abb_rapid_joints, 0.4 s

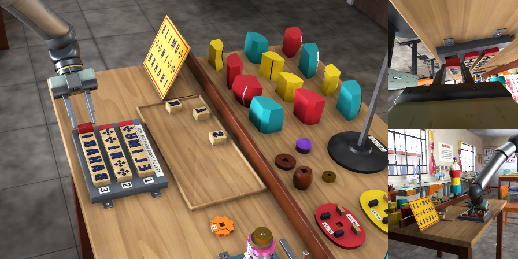R joints -52 44 -3 95 -30 77 -22, 415 265 836, 7 -71 -70, 99 0 10, 35. Torso joints 446. Base. Camera 277 -789 1643, 30 73 -62, 94 -34 5
MoveAbsJ [-51.7,44.3,-2.8,95.3,-30.3,77.0,-21.5], vmax, fine, tool0;
g_MoveTo 34.7;
Set_torso [446.4];
Set_base [0.0,0.0,0.0];

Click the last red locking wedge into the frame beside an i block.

MoveAbsJ [-49.5,46.7,-1.2,93.1,-28.4,78.1,-25.7], vmax, fine, tool0;
g_MoveTo 24.8;
Set_base [0.1,0.0,0.0];
